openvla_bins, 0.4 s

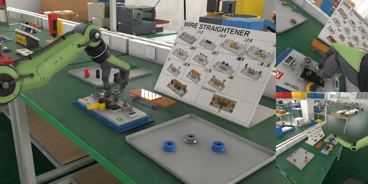R -74 -5 1011, -1 94 35, 81 -20 56, 15, tips 15 25 124, 15 66 125, 7 44 63, -11 43 55. Base. Camera 423, 1 -94 -35

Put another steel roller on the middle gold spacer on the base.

128 134 131 128 126 127 0 128 128 128 128 128 128 128 128 128 128 128 128 128 128 128
